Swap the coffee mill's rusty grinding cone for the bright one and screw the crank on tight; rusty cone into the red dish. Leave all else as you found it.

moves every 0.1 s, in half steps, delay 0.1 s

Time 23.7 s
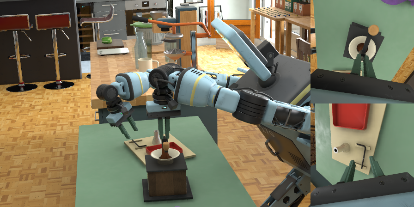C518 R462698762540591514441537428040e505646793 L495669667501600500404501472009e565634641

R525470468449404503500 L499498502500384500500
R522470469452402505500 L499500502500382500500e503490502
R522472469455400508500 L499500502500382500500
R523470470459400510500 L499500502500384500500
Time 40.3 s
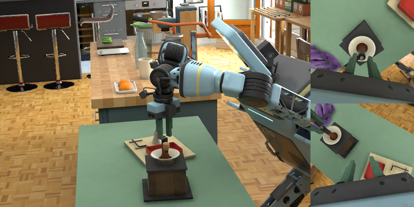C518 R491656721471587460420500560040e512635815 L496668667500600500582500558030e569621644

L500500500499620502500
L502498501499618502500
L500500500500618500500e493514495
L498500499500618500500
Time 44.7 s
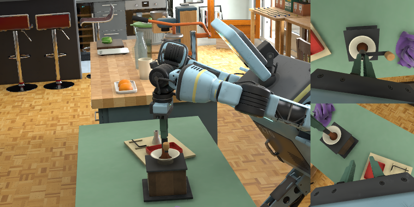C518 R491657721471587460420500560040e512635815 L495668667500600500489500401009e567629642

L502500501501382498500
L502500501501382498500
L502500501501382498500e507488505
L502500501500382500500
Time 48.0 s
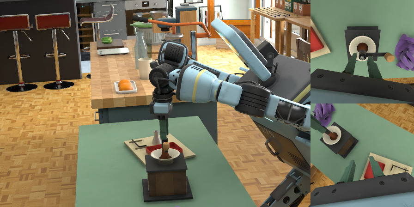C518 R491657721471587460420500560040e512635815 L495668667500600501473501404031e567629641

L500500500497620500500
L500502500500618500500e497510498
L500500500500618500500
L500498500500618500500
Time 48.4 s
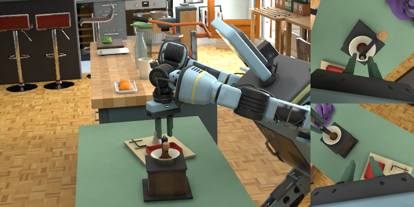C518 R491657721471587460420500560040e512635815 L495668667500600500408500461031e566631641

L500500500500618500500e498506499
L500500500499620502500
L500500500499620502500
L500502500500618500500e498506499
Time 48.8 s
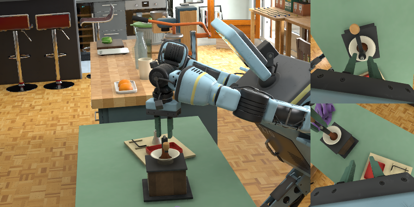C518 R491656721471587460420500560040e512635815 L495667667500600500412500548031e565633640

L500500500500618500500
L500498500499618502500
L500500500499610502470e498502499
L498500499500570500500
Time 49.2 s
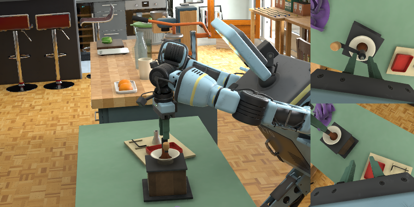C518 R491657721471587460420500560040e512635815 L495668667500600500493500600031e565635640

hold
L500502500500504500500
hold
hold
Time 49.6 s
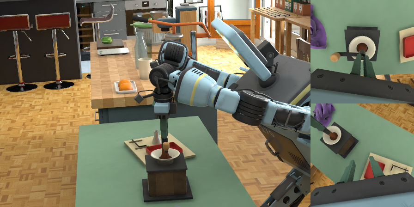C518 R491657721471587460420500560040e512635815 L495667667500600500514500599009e565634640

L500502500500490500500
L500500500500450500500
L500500500500406500500
L500500500500386500500e502494501
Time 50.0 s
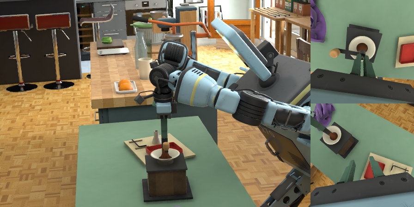C518 R491657721471587460420500560040e512635815 L495667667500600500488500599009e565635640

L500500500501382498500
L500500500501382498500e505488503
L500502500500382500500
L500502500500380500500
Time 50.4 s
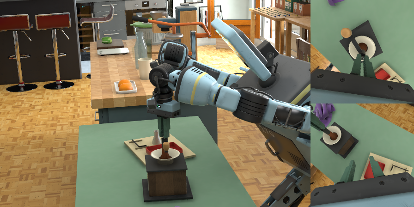C518 R491657721471587460420500560040e512635815 L495667667500600500415500553009e565633641

L500502500501380498500e503492502
L500502500501382498500
L500502500501382498500
L500500500501382498500e503494502
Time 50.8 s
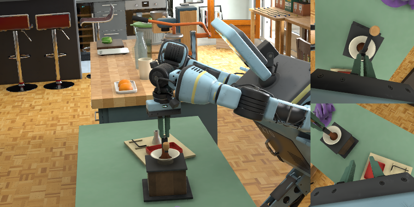C518 R491656721471587460420500560040e512635815 L495667667500600500406500467009e566631641

L500500500501382498500
L500502500500380500500e503488502
L500502500500380500500
L500502500501382498500
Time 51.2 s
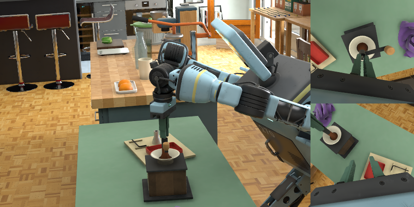C518 R491656721471587460420500560040e512635815 L495667667500600500468500405009e566629641

L500502500501382498500e504488505
L500502500500382500500
L500502500500382500500
L500502500501382498500e504488505
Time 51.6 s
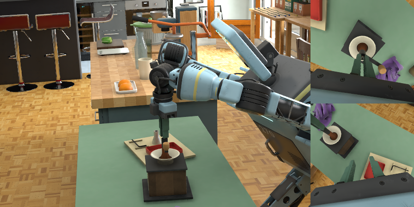C518 R491657721471587460420500560040e512635815 L495667667500600500553500415009e567627642

L500502500501380498500
L500502500500380500500
L500502500500382500500e505484506
L500502500501382498500
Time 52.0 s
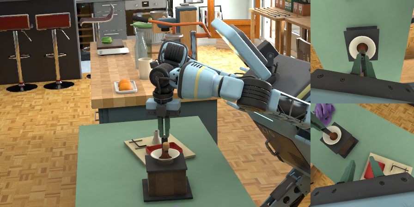C518 R491657721471587460420500560040e512635815 L495667667500600500599500489009e568625643

L502502501501382498500
L502502501500382500500e504484508
L502502501500390500500
L502502501500430500500
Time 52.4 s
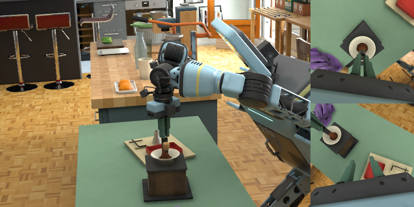C518 R491657721471587460420500560040e512635815 L495667667499600500571500570009e569621645

L502502501501476498510
R500500500 L502502501501498498509
hold
hold
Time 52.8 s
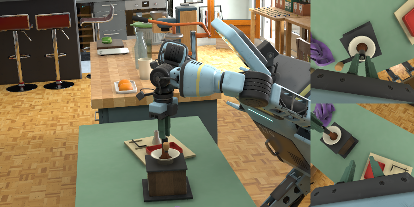C518 R491657721471587460420500560040e512635815 L495668667500600500556500583018e570621645

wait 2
L500500500500546500512
L500500500499594502500e496506495
L498500499499612502500
L500498500500612500500
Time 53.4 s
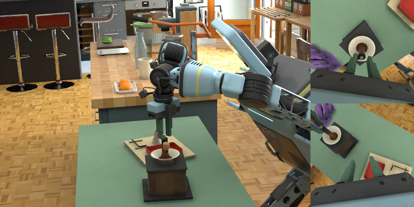C518 R491657721471587460420500560040e512635815 L495667667499600500586500550030e569622644

L500500500500612500500e493514495
L498500499499612502500
L500500500499612502500
L500500500500612500500e495510497
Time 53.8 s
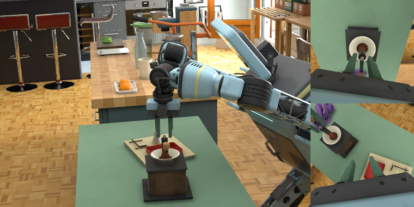C518 R491657721471587460420500560040e512635815 L495667667500600500598501479030e568625643

L500500500500612500500
L500500500497612500500
L500502500497612500500e498508499
L500500500500614500500
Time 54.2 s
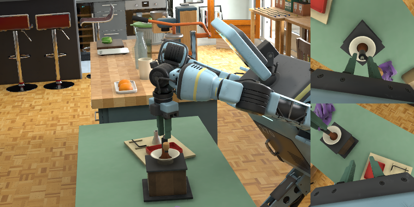C518 R491657721471587460420500560040e512635815 L495667667500600500549500413030e567627642

L500500500500614500500
L500500500500612500500e497510498
L500500500500612500500
L500500500500612500500e497504500
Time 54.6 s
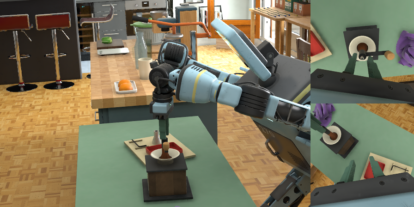C518 R491657721471587460420500560040e512635815 L495667667500600500466500406030e566630641

L500502500499612502500
L500500500499612502500
L500500500499612502500e497508498
L500500500500604500470
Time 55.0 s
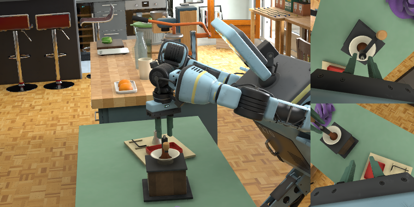C518 R491657721471587460420500560040e512635815 L495667667500600500407500463030e566631641

L500500500498566499500
L500500500
hold
hold
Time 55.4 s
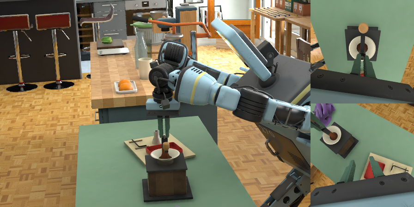C518 R491657721471587460420500560040e512635815 L495667667501600499401501513009e565632641

hold
L500500500500492500500
L500500500500454500500e504492501
L500500500500412500500
